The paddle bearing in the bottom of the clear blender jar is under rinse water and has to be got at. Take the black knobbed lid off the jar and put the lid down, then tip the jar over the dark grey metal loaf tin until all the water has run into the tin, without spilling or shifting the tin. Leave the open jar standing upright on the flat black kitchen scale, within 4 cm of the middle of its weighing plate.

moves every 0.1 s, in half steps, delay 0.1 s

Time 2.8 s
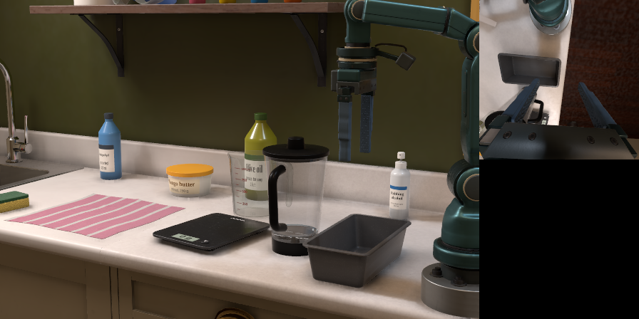C512 R548567561500600500449500414080

hold
R496498509
R493496521502502501500
R484494548504504505500
R475490574507506510495
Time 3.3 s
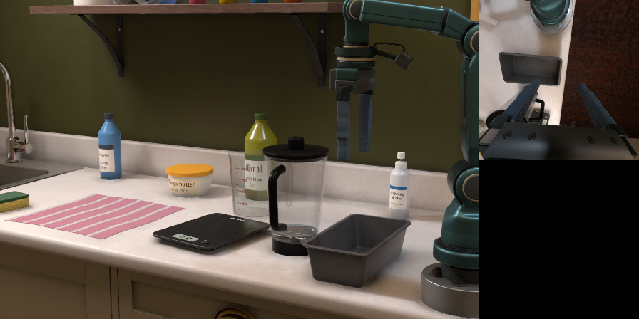C512 R547567563500600501449500414080

R466486599510508514500
R461484613513508515495
R459484622513508515500
R460486623513510517497
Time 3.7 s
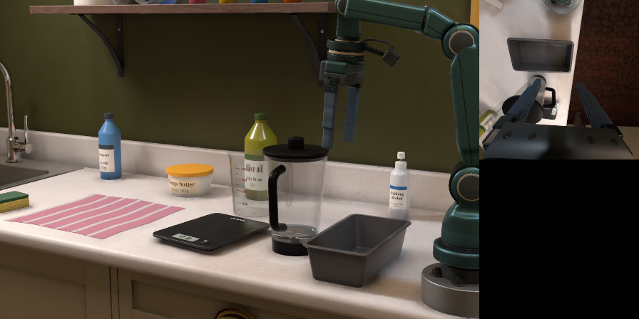C512 R542565579492600506445500417073

R458488624514512519500
R458490624516512520497
R459492620519512522500
R461494613519512522500
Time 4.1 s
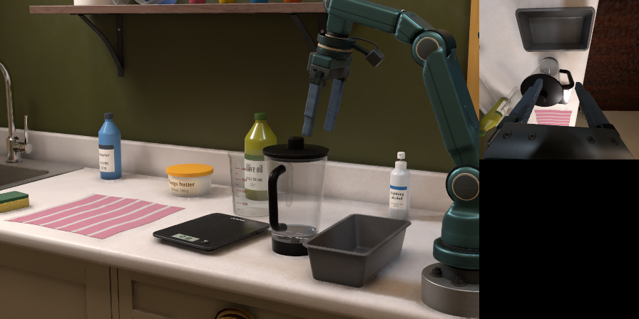C512 R535563601482597514439500420067

R468498592516512520500
R475500567513508515500
R484500540507506510500
R491498519
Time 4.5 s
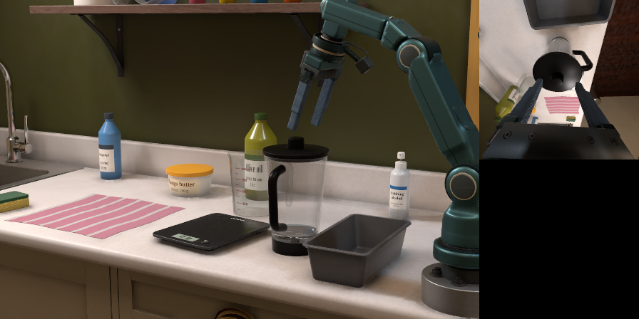C512 R530563616473594523435500424067

R496500507
R499500502
hold
hold
R500500500502500499497
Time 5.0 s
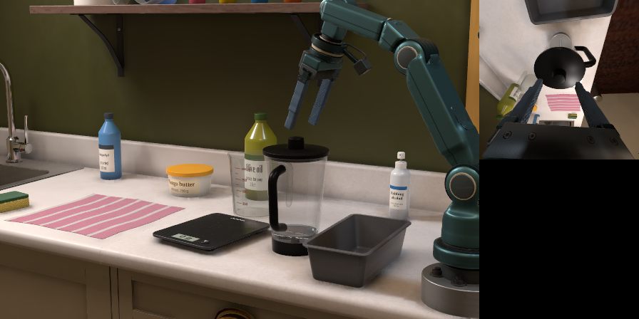C512 R529562617472593524434500425067

R498506501
R497514503500500500495
R493530506
R490540509500500500496
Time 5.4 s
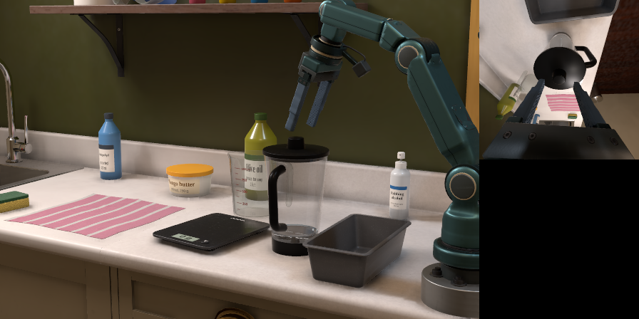C512 R529564617472593525434500425060

R488544510
R488540510
R490530509
R493520506
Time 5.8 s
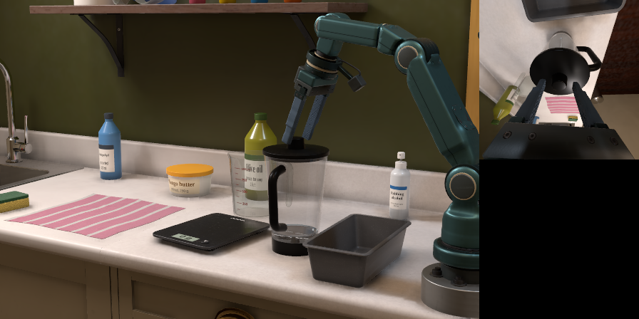C512 R527571619472593525434500425056

R497510503
hold
hold
R500500500500500500460
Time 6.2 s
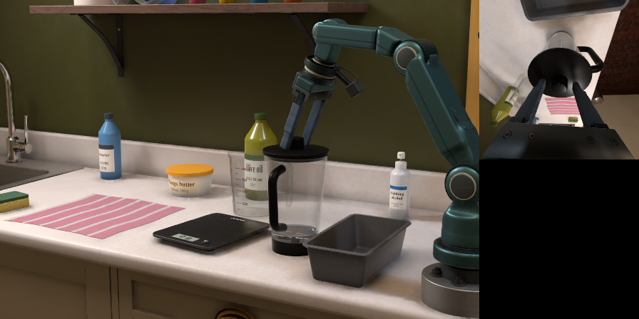C512 R526573620472593525434500425056

R500500500500500500460
R500500500500500500460
R500500500500500500490
R500498500500500500490
R500490500500500500490
R500480500
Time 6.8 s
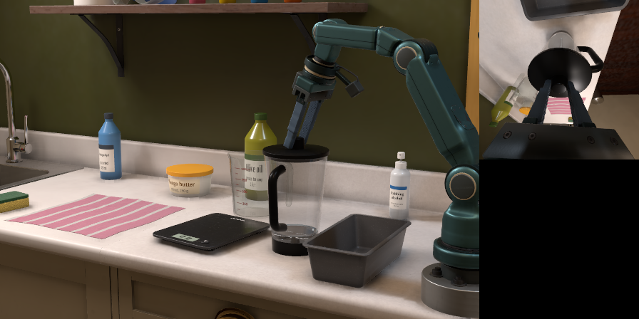C512 R526573620472593525434500425033

R500466500
R500462500
R500464500
R500472500
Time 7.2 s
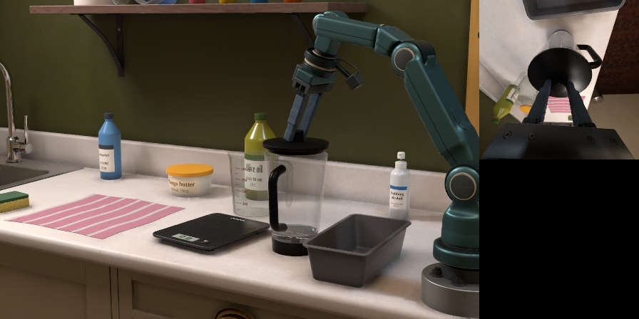C512 R526568620472593525434500425033

hold
R500494500
hold
hold
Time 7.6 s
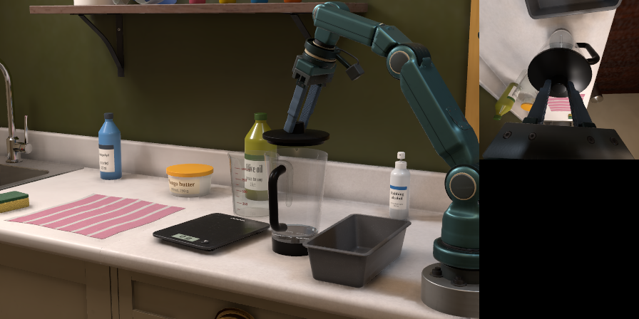C512 R526565620472593525434500425033

R515498508500504500500
R535496519500510500500
R567494537500518500500
R593492549500524500500
R612496560500530500500
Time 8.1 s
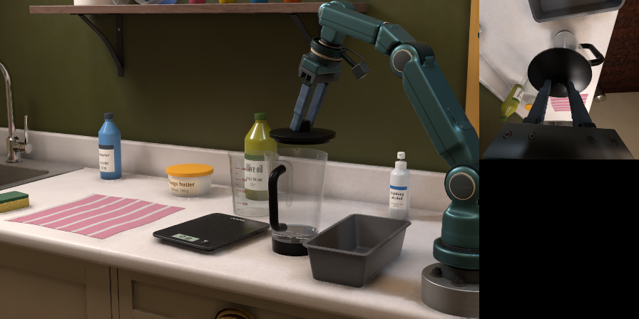C512 R531564622473593526431500428033

R620506564500534500500
R617526567502538499500
R605548570502540499500
R584576568501540498500
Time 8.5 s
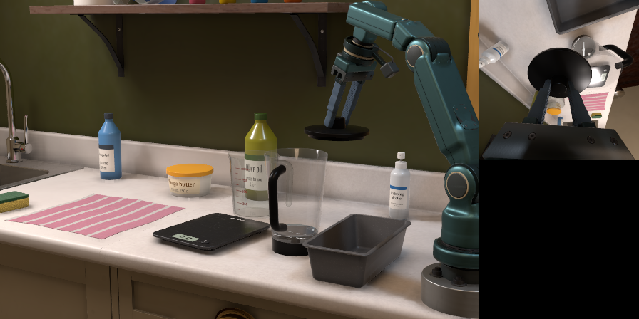C512 R551565633478593530418499442033

R564600563499538498500
R540618553499534498500
R525628545500532500500
R517632539500530500500
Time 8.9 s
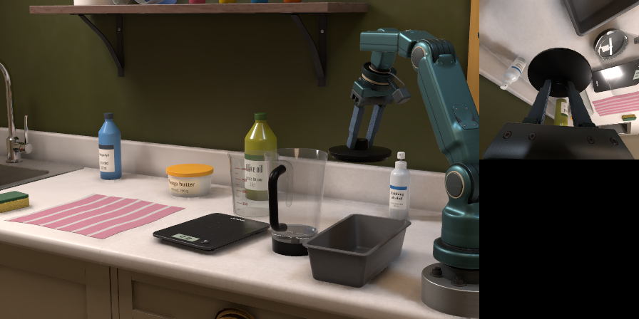C512 R563580644486593534407500462033

R514632534500528500500
R514628529502528499500
R515618523502526499500
R513602515502520499500
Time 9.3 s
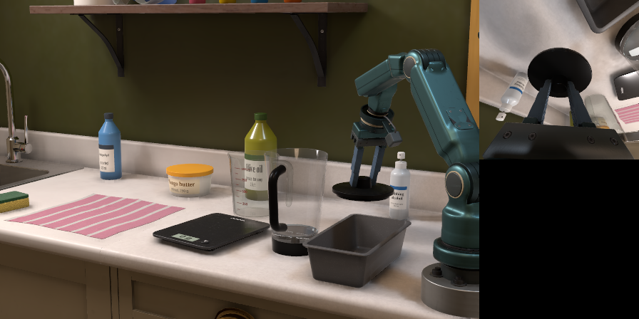C512 R566603650492593536402500479033

R509584510500514500500
R505560505500508500500
R502540501
R502522499
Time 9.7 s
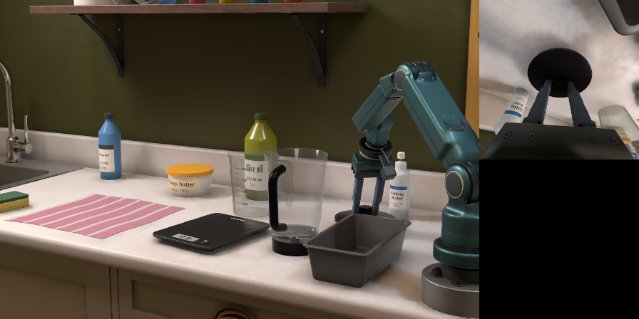C512 R568619652496593537401500489033

hold
R500502500
hold
hold
R500500500500500500523
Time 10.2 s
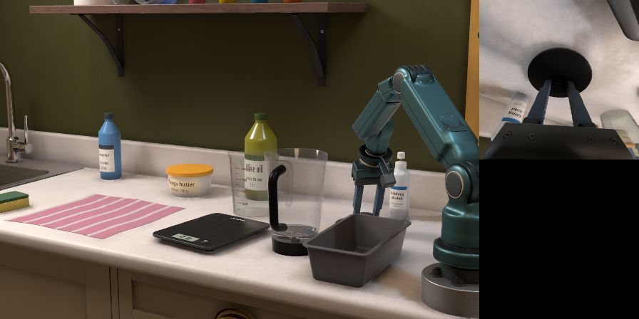C512 R568621652496593537401500489033

hold
hold
hold
R499490498
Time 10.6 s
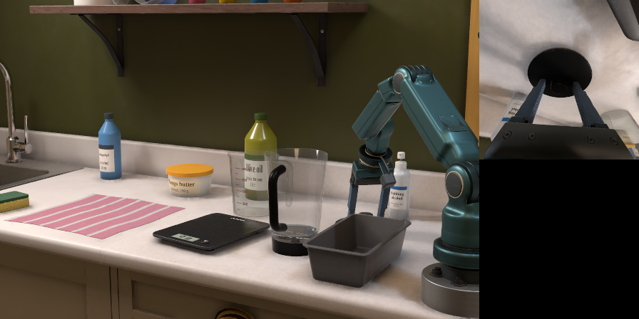C512 R568621652496593537401500489056

R497474497500502500500
R493448490502504499500
R486418481506506498500
R478396473510510497500
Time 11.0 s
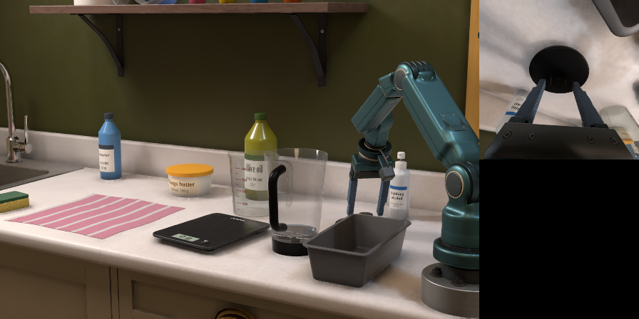C512 R568616651497592538400501491056

R470382469512512497500
R462378469513516496497
R459378472515518496500
R451380472518522497500
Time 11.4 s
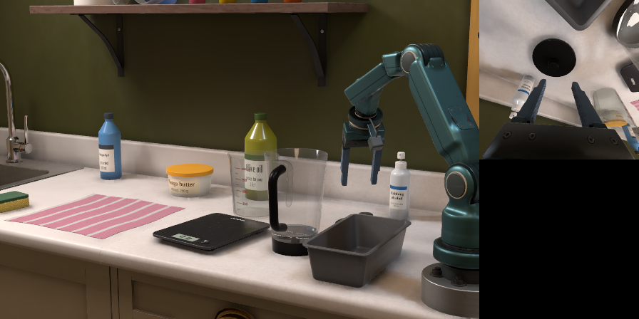C512 R562596646502590544400503498053

R444386470516522500500
R435396460515522502500
R427410446513520503500
R420430431511518503497
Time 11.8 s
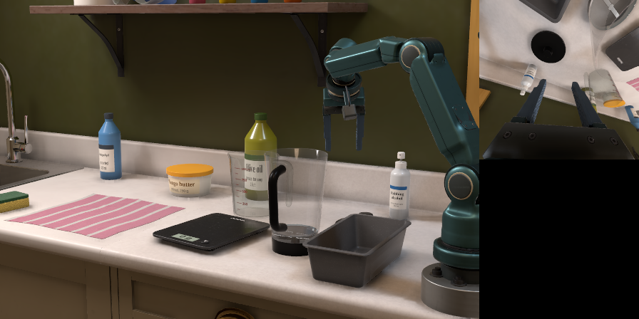C512 R553576640509585552401503512053

R418448417509514504497
R418468407507512502500
R419484398507508502500
R422498393507506502500
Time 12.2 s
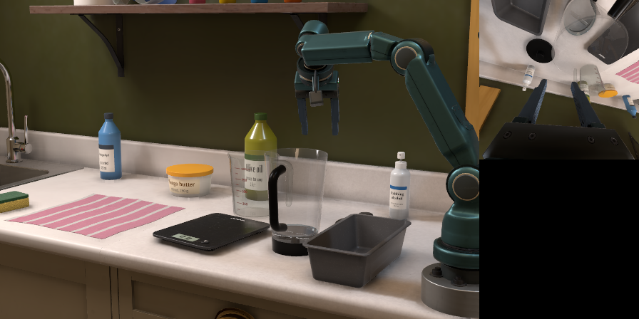C512 R538567626513582556402501521050

R426510392509506502500
R426522392509506502500
R427534396510506499500
R429550404508510498497
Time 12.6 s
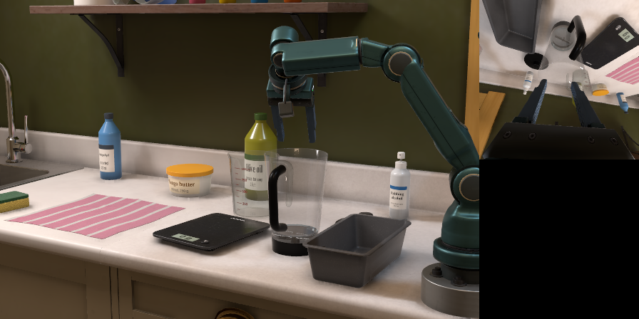C512 R525569608514578561403499525050

R433570417505514495500
R445590439502518493500
R461604463504520493500
R480596487505520496500
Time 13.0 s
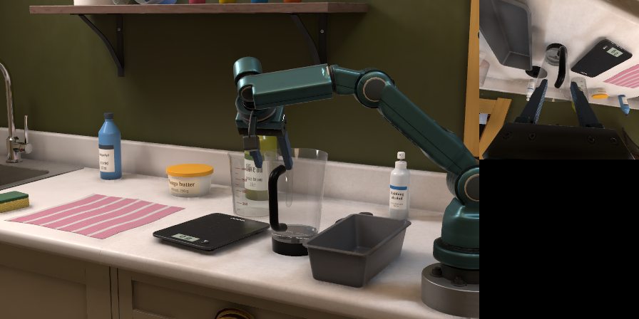C512 R514580594522575562406501533047

R492574502508516498500
R500546508506510500500
R502524508
R501510504
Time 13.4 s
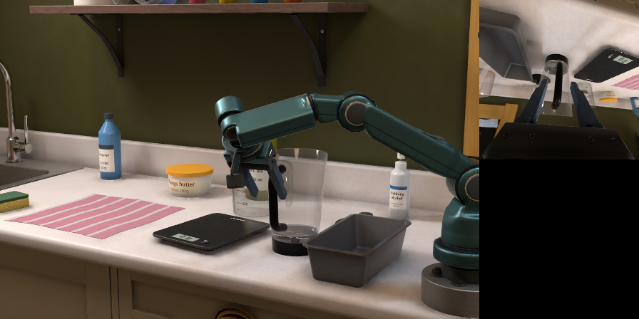C512 R513592594529572563409501541047

R501504502
hold
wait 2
R502506506500502500500
R506514513500504500497
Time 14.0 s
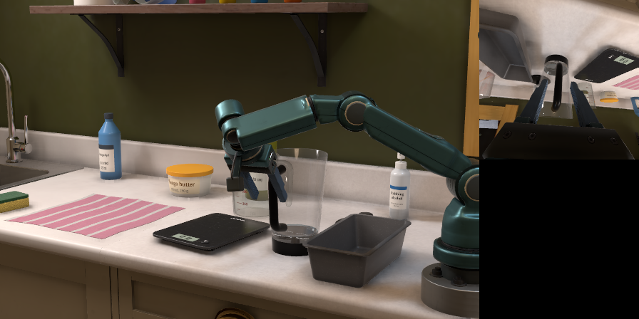C512 R513593595529572563409500542047

R511528526500506500500
R519540536500508500495
R522550542500510500500
R525552543500510500497
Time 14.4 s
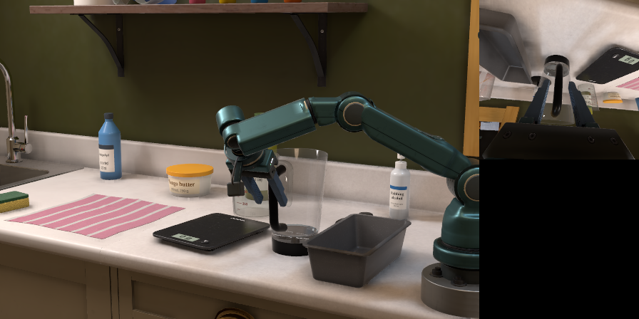C512 R515597598531572562410500544039

R523546537500510500500
R519536532500508500500
R515526523
R508518514500504500500
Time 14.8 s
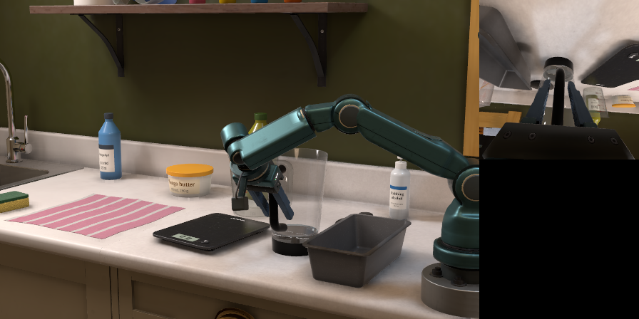C512 R519605605535572560413500550036

R504510507
hold
hold
R500500500500500500464
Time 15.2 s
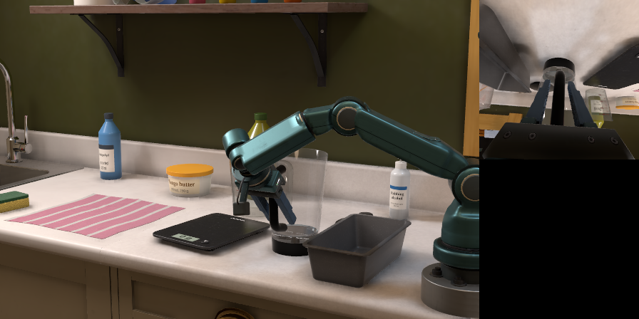C512 R520608607536572559414500551036

hold
hold
hold
R502498499
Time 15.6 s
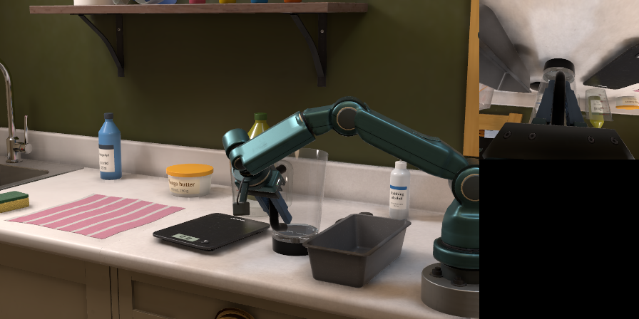C512 R520608607536572559414500551018

R502490499
R500478500
R501462502
R501452502
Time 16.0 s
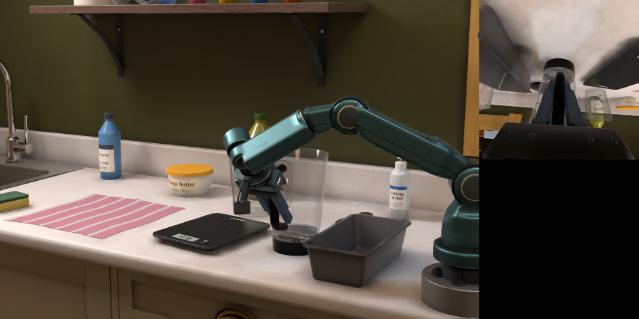C512 R520607607535573559414501551018

R500456500
R499462498
R499476498
hold
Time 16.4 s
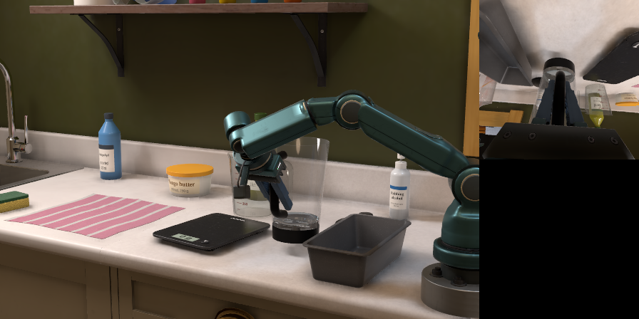C512 R520600607535573558414501551018

R500494500
R500496500504500499500
R500496500506500498500
hold
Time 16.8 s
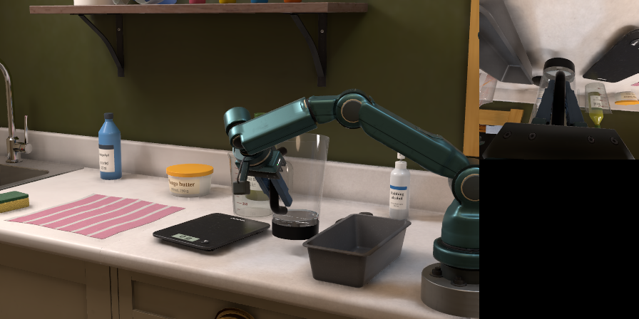C512 R520599607535573559414500551018

hold
R495494489500498500500
R489490474494498502500
R478484446487496506500
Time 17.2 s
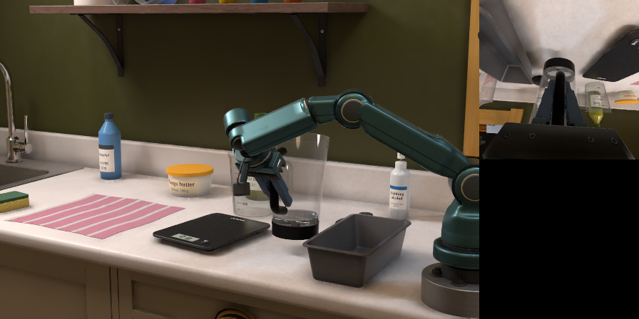C512 R520599606535573559414500551018

R470478421482496509500
R459472399475492515500
R453468386468490519500
R454462380464488520500
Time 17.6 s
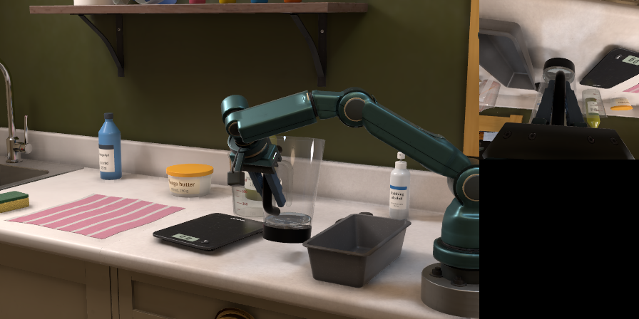C512 R515596595529581551413500549018

R461458376464488520500
R477448375468492519500
R499442378472498518500
R527444390471508516500
